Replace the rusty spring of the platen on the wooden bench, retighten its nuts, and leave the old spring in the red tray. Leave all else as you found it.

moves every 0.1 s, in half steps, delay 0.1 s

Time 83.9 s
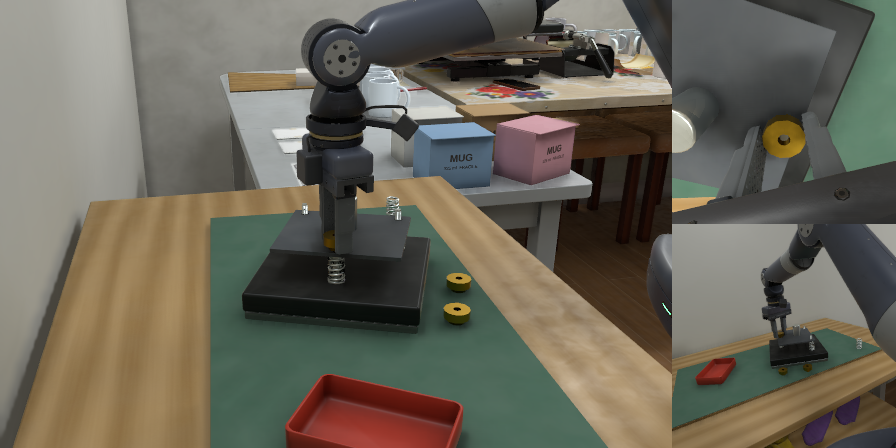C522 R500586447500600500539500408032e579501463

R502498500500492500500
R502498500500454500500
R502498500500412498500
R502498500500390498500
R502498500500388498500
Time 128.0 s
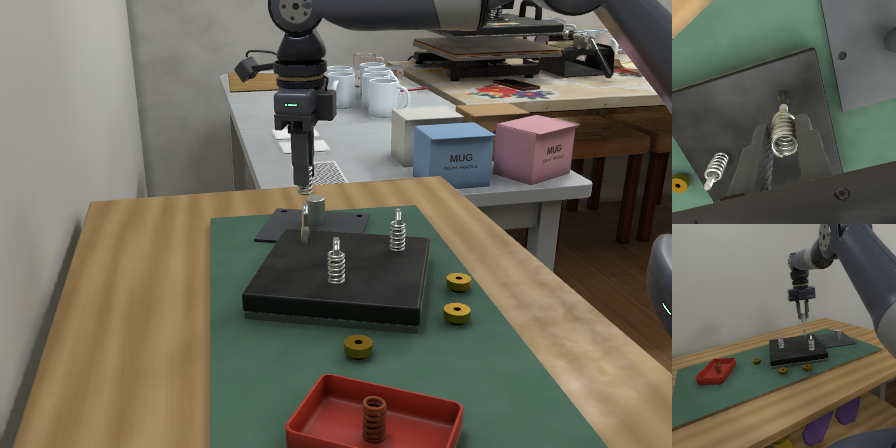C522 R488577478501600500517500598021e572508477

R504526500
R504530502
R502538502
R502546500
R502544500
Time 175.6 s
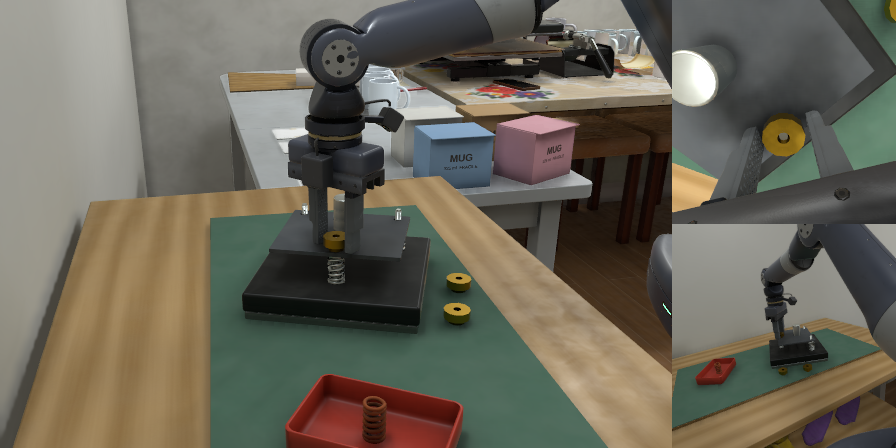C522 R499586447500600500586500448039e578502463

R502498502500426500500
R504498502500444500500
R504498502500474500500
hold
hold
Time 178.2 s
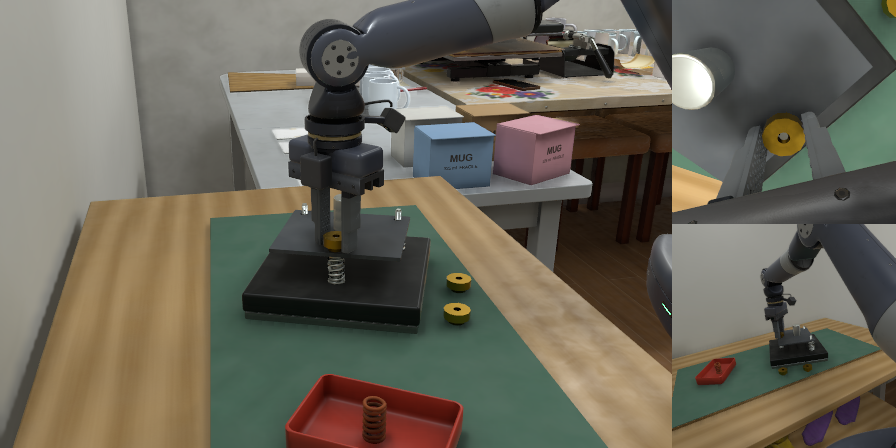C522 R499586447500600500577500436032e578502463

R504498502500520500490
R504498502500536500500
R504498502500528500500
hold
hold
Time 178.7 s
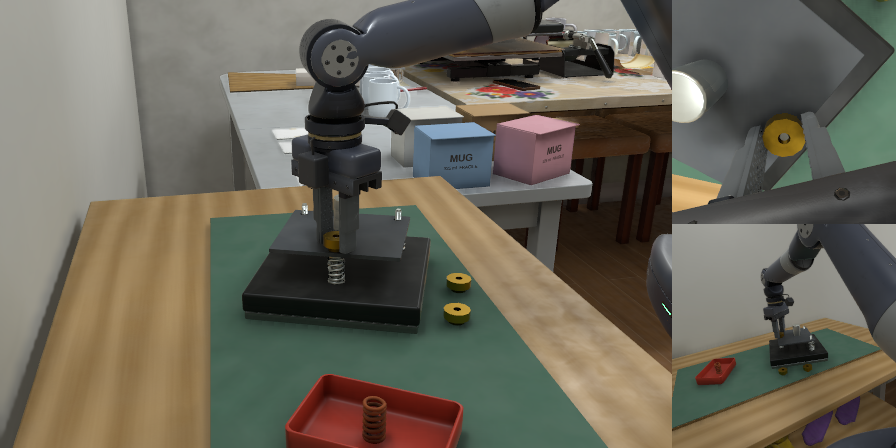C522 R499586447500600500566500425032e578502463

R504498500500504500515
hold
hold
hold
R502494502500498502500
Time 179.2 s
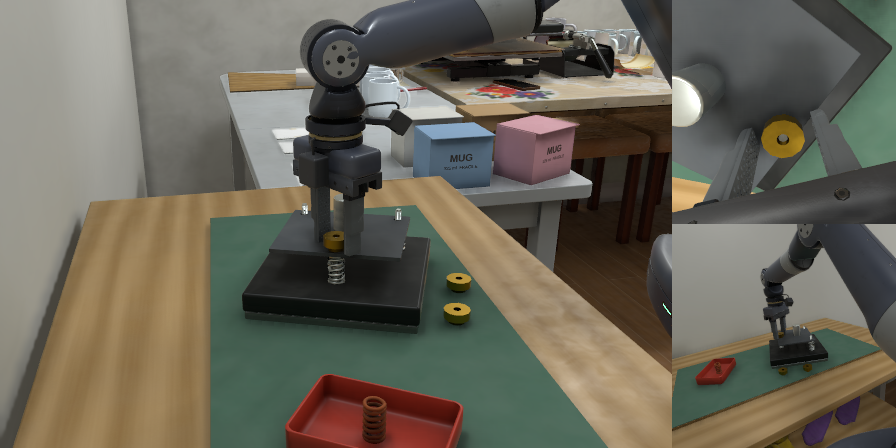C522 R500586447500600500565500424047e578502463

R502476502500486502500
R506454501500470500500
R516442498500446500500
R531442495498424500500
R553462489498420498500
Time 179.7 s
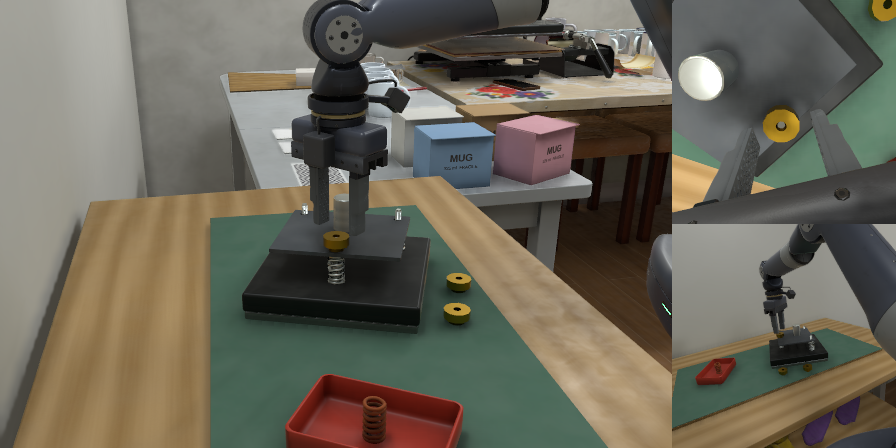C522 R502577447499600500585501447047e583496463

R572484483500420498500
R591494477500408500500
R603496477500400500500
R595504480500404498500
R576516484500410498500
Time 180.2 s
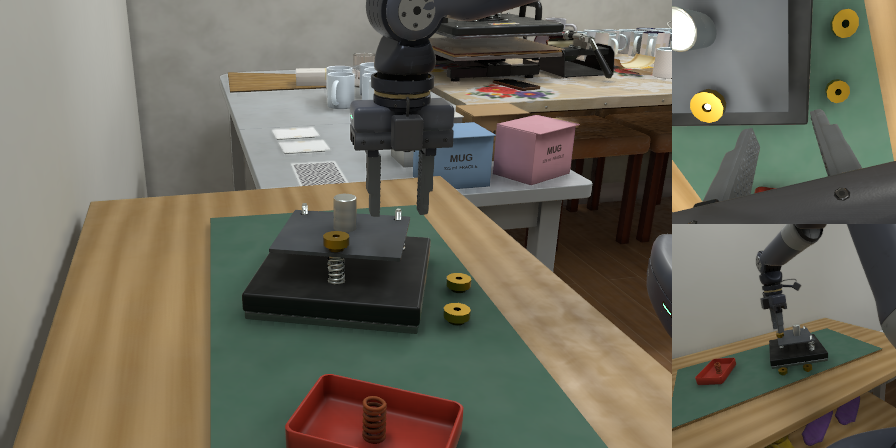C522 R524573441499600500596500529047e601484463

R558540488498406498500
R543564490498398498500
R529584495500394498500
R518590498500398500500
R512576499498416500500
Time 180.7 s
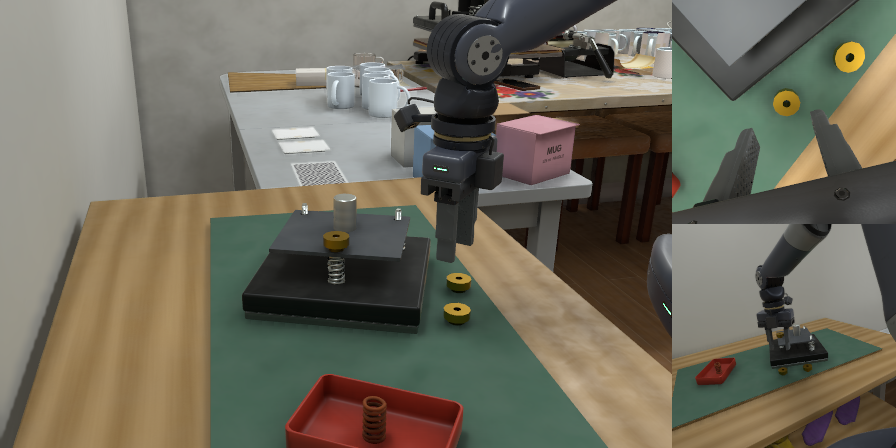C522 R536590438500600500535500594047e601484461

R506554501498442500500
R502528502500470500500
R502510502
R502498502500498500500
hold
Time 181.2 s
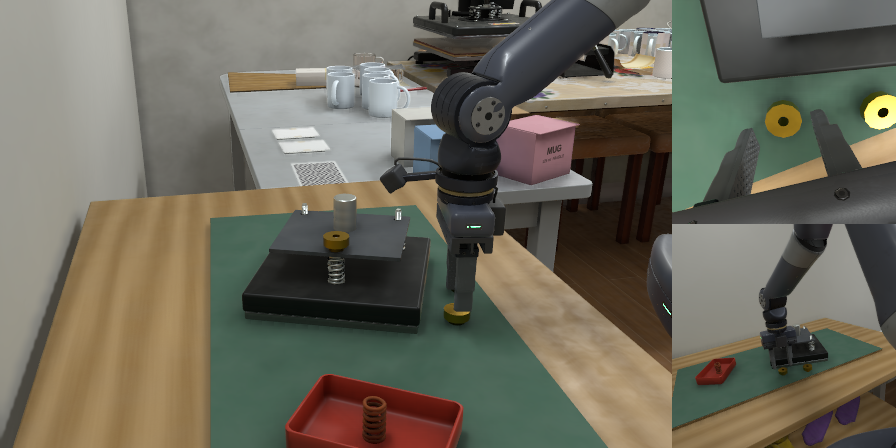C522 R537600438500600500498500600047e597486459

hold
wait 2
R500498500
R498498500
hold
hold
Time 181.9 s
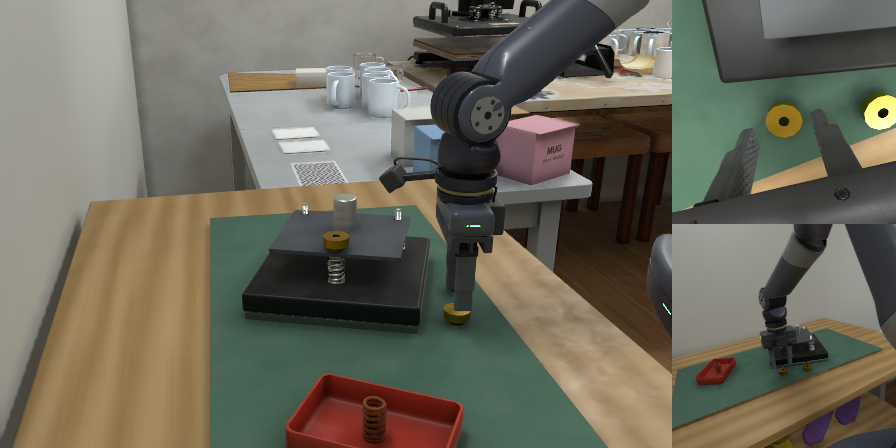C522 R536600438500600500498500600047e597487459

hold
R502514502
R502528502500502500500
R502534502
R502530502
R504518502
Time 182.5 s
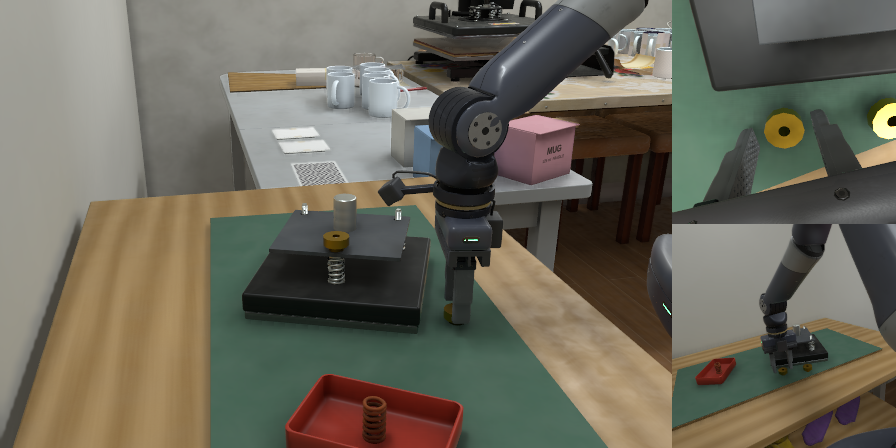C522 R536606438500600500499500600047e594489458

hold
hold
hold
R500498502500502500460
R500498502500502500460
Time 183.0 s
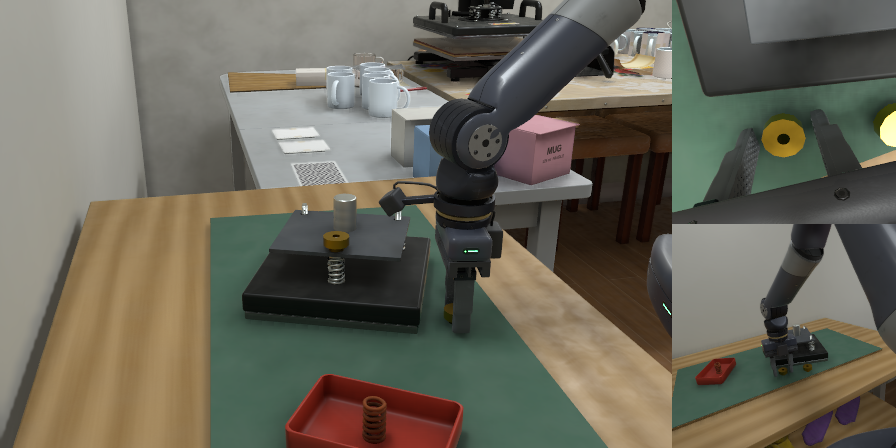C522 R536607438500600500500500600043e593489458

R502500500500500500460
R502500500500500500466
hold
hold
R502496502500496502500
R502480502500482500500
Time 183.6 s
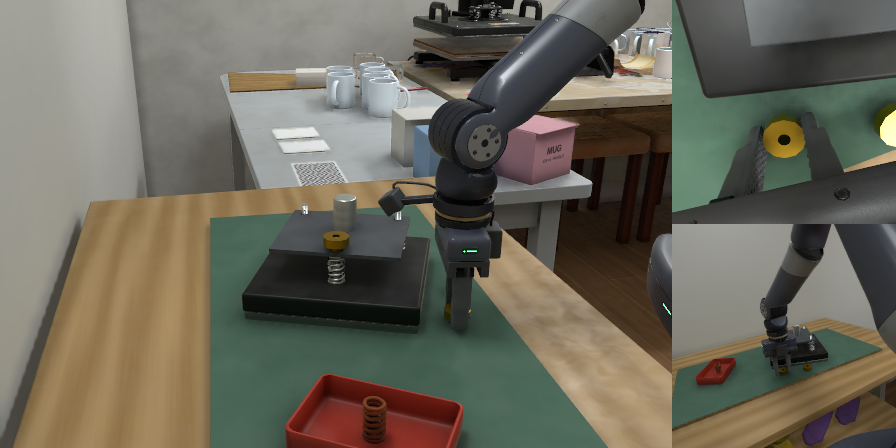C522 R536607438500600500500500600031e593489458

R500458502498466500500
R498432504498440500500
R497412506500420500500
R493402509500408500500
R487404513500404498500
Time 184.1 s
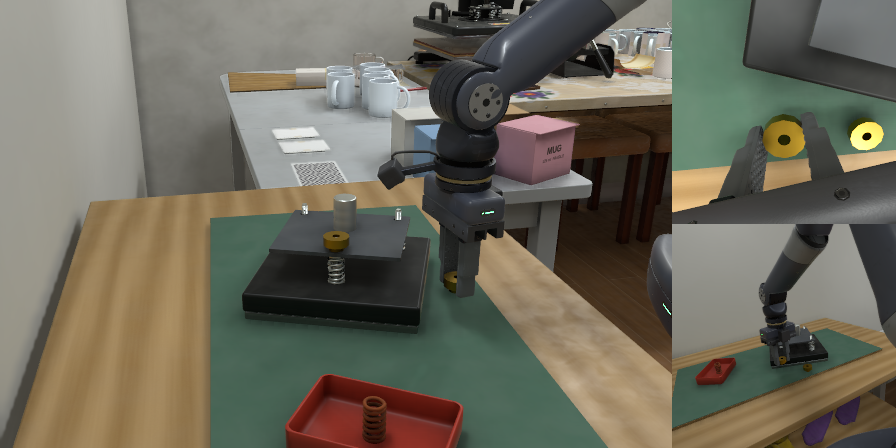C522 R536591439500600500450500587031e602483462

R480418520500404498500
R471430527500404500500
R462454534500416500500
R453474541500424500500
R440490554500422500500
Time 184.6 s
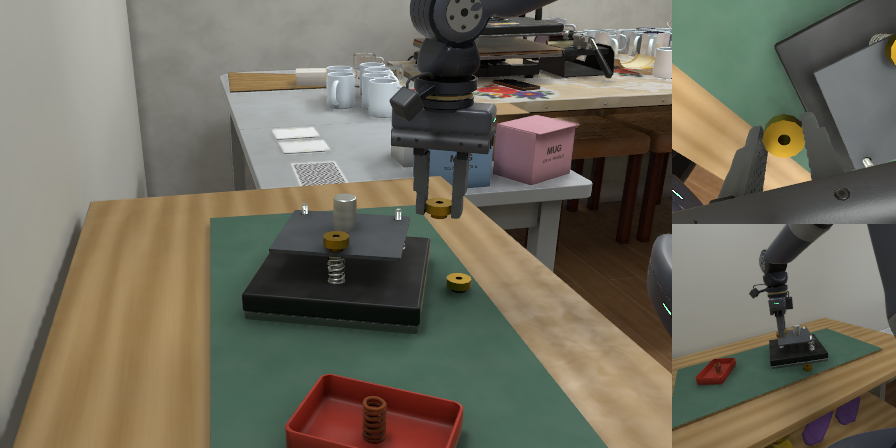C522 R528573445500600500402500520031e602483466

R431498561500416500500
R423500566500412500500
R425500567500412500500
R425498567500412500500
R424498569500410500500
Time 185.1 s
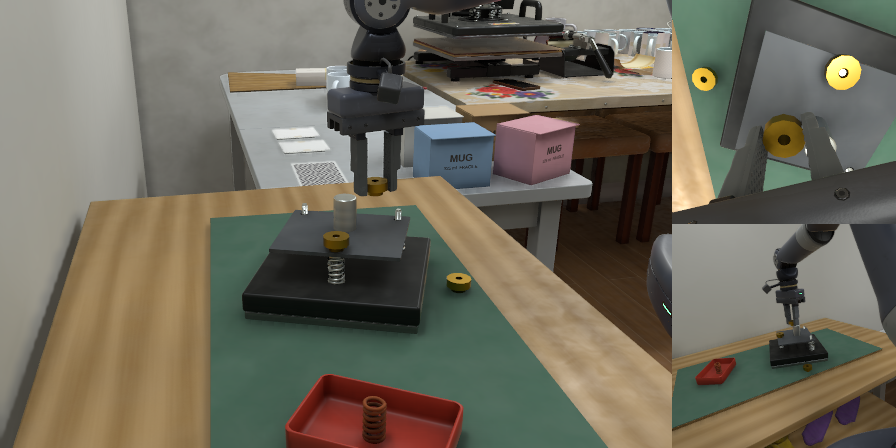C522 R505572464501600500422500437031e587493471

R427500567500412502500
R429502561500416502500
R447502547500432500500
R466504533500452500500
R484502516500474502500
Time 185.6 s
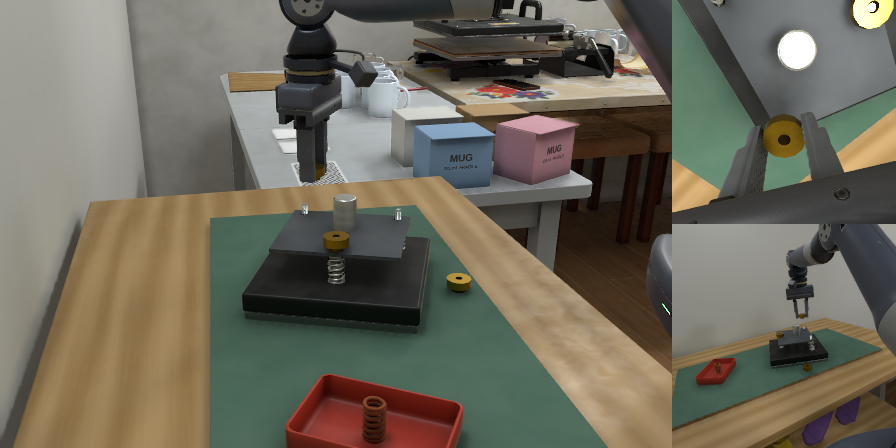C522 R490573477500600500476500403031e573506477

R497500506
R502498500
R502498500500500500500
hold
R502500500
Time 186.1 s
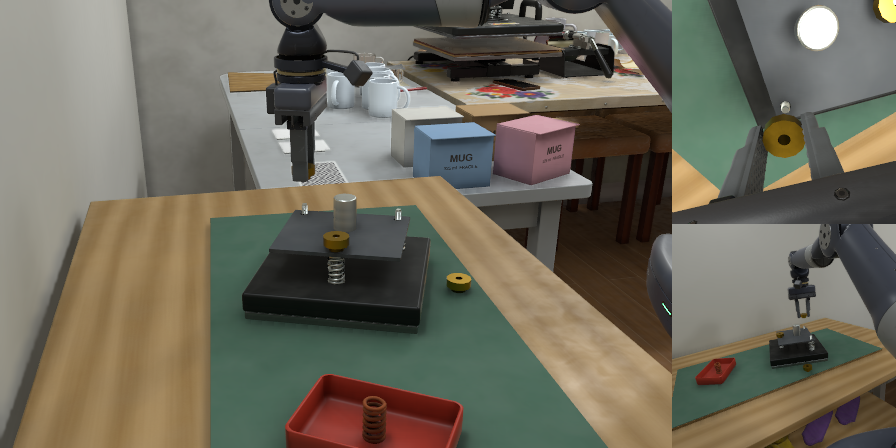C522 R488573478500600500483500402031e572507477

R502512500
R504524500
R504532500
R504532500
R502526500
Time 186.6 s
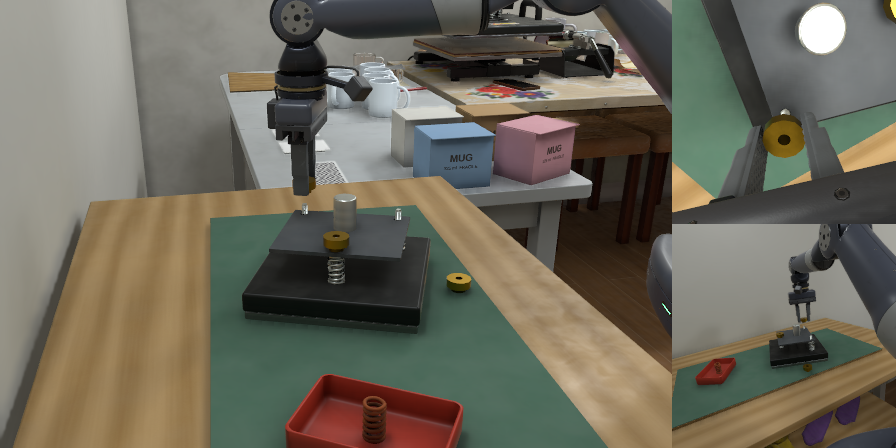C522 R488580478500600500482500402031e572508477

R502518500
R502512500
R502508500
hold
R504500502
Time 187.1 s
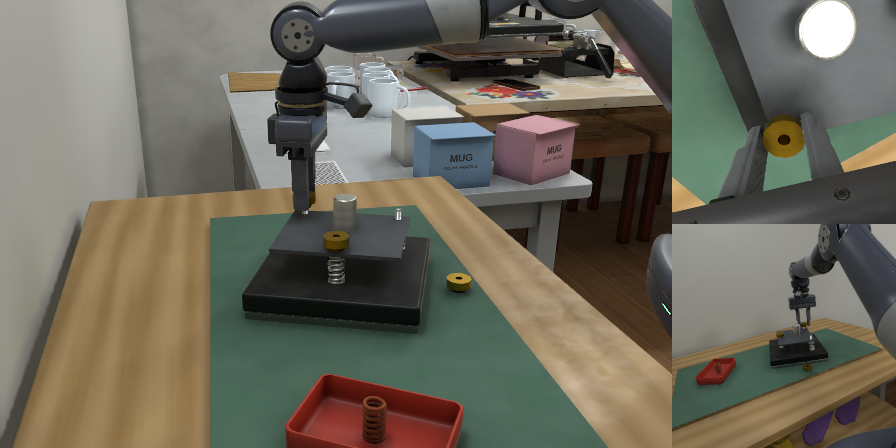C522 R488584478500600500482500402031e571509477

hold
R502498502
hold
R502506500
R504514500500504500500
R504510502500528500500
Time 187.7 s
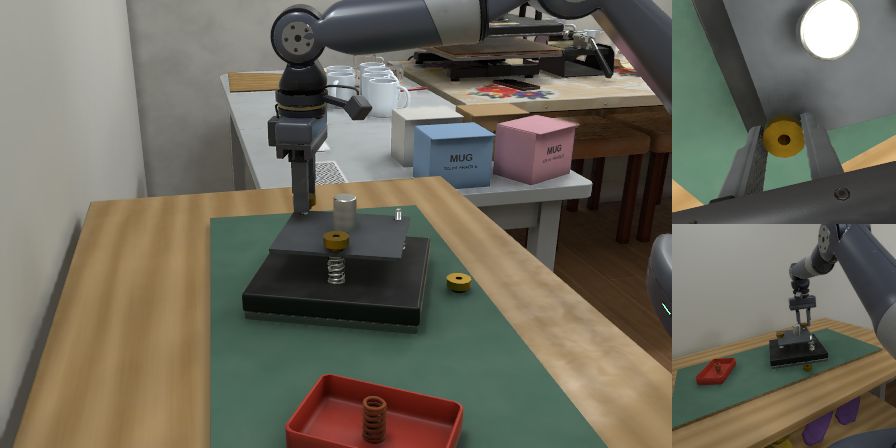C522 R488585478500600500479500402031e571509477

R502504502500558500500
R502504502500586500500
R502504500502604500500
R502504500502612500500
R502504500502614500500
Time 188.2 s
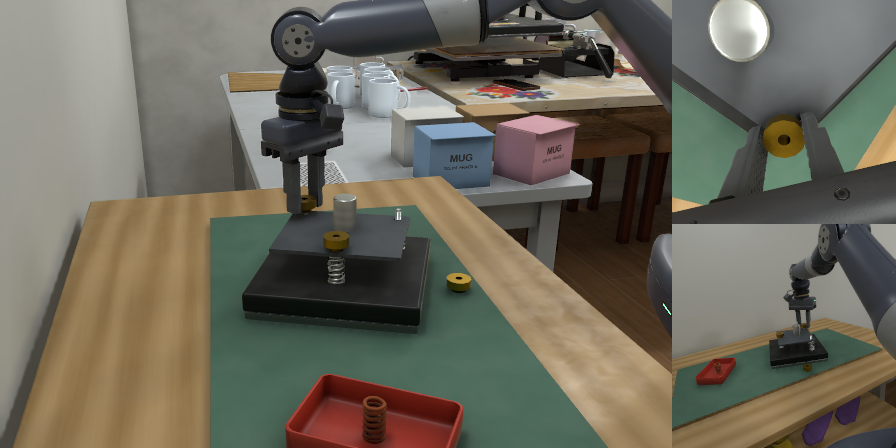C522 R488585478500600500417500444031e571509477

R502504500502612500500
R502504500502614500500
R502504500502612500500
R502504500502614500500
R502504502502612500500
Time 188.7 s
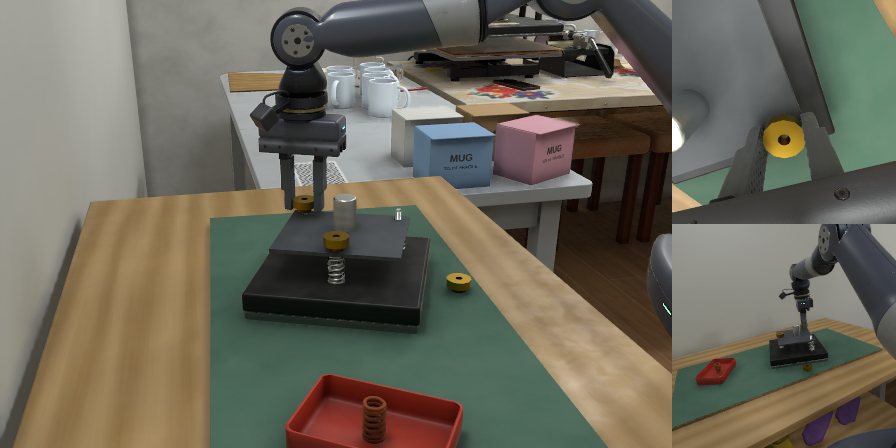C522 R488585478500600499410500544031e571509477

R502504502502614500500
R502504502502612500500
R502504502502612500500
R500504502502614500500
R500504502502612498500
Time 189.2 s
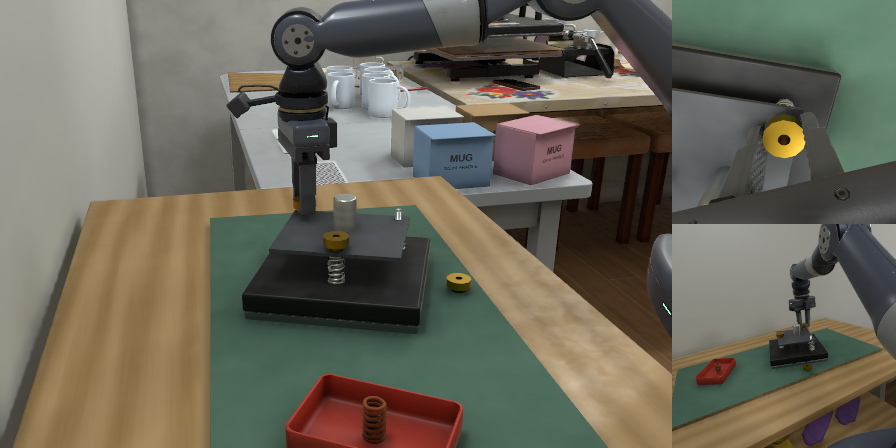C522 R488585478499600499493501600031e571509478

R500504502502614498500
R502504502502612500500
R502504502502614500500
R502504502502612498500
R502504502502612498500
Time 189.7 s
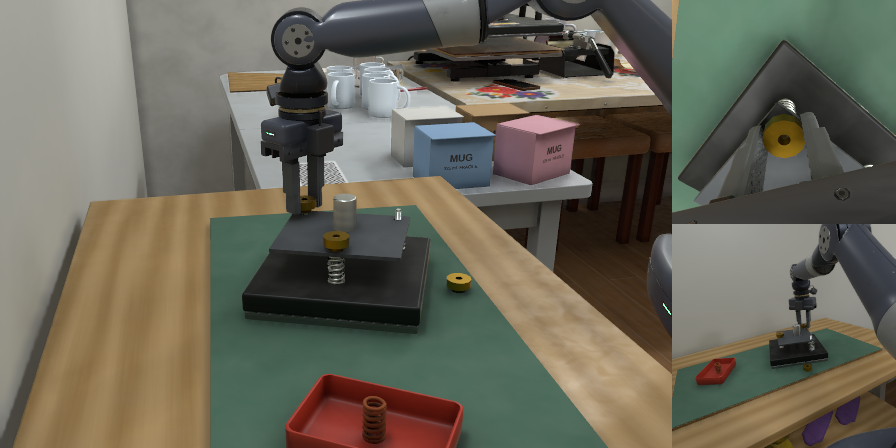C522 R488585478499600499583501556031e571509478

R502504502502612498500
R502502502502612498500
R502502502502614498500
R502502502502614498500
R502502502502612498500
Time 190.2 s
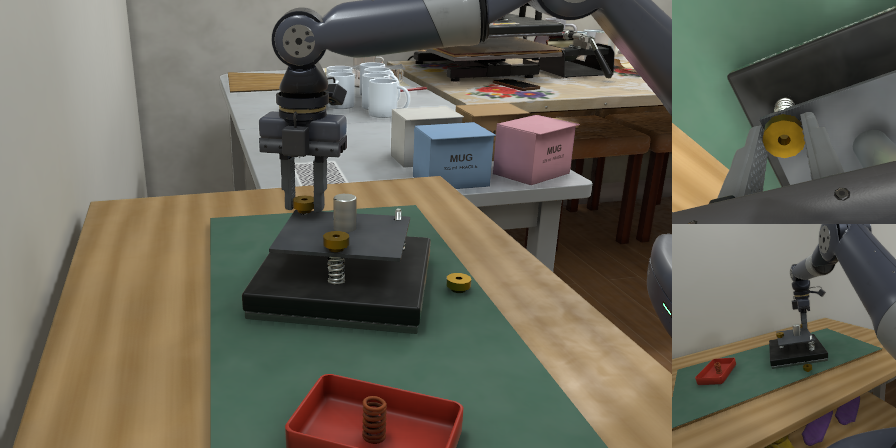C522 R488585478499600499585500448031e571509477

R502502502502616498500
R502502502502612498500
R502502502502594500500
R502502502502576500500
R502502502500544498500
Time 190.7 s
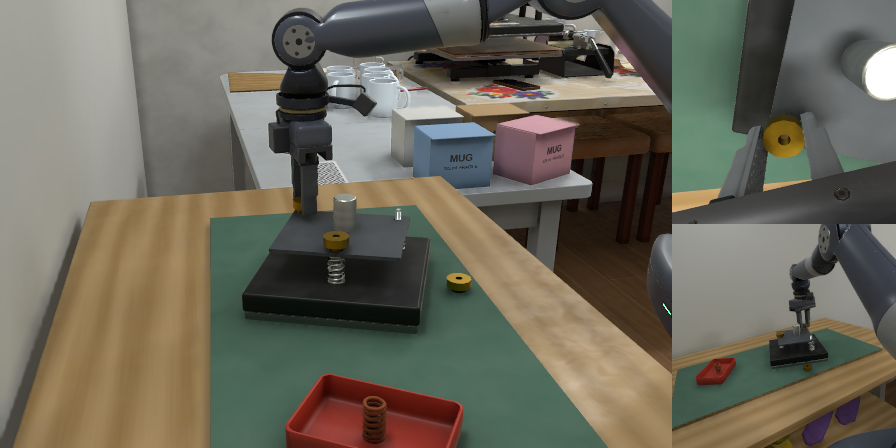C522 R488585478499600500521500402031e571509477

hold
hold
R502502502502502500510
R502502502502502500509
hold
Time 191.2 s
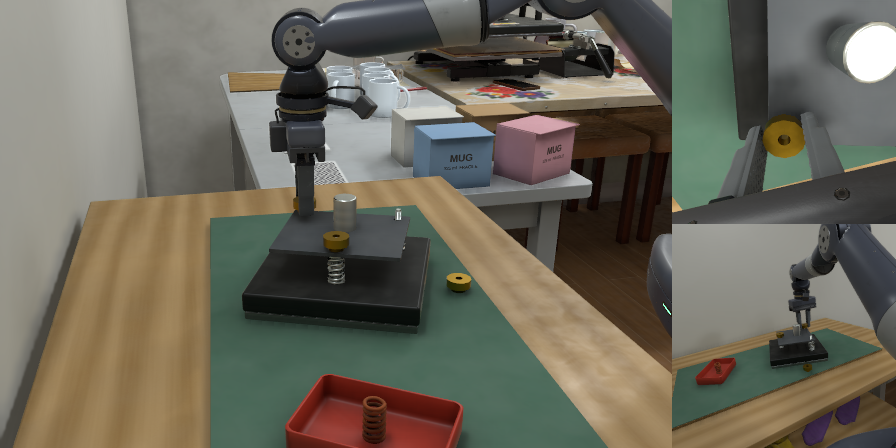C522 R488586478500600500514500401040e571509477

hold
R504498500500494500500
R504498502500470500500
R502498502500442500500
R502498502498414500500
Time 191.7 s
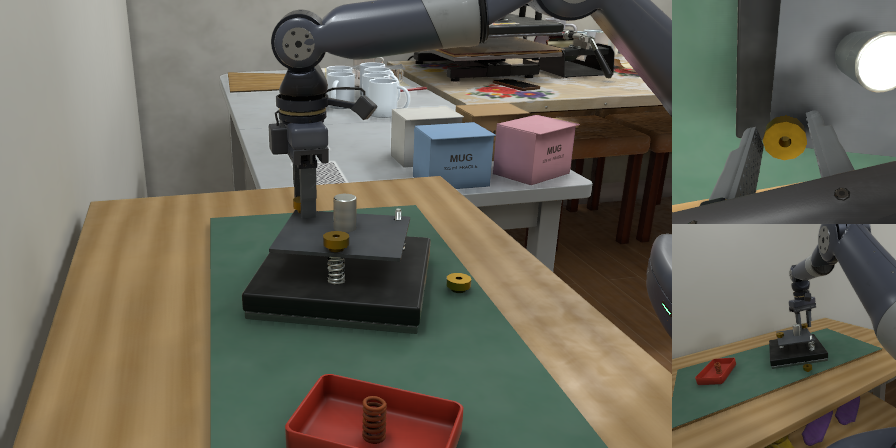C522 R488586478500600500535500407040e571509477

R502498500498398498500
R502498500500390500500
R502498500500390500500
R504498500500386500500
R502498500498390500500
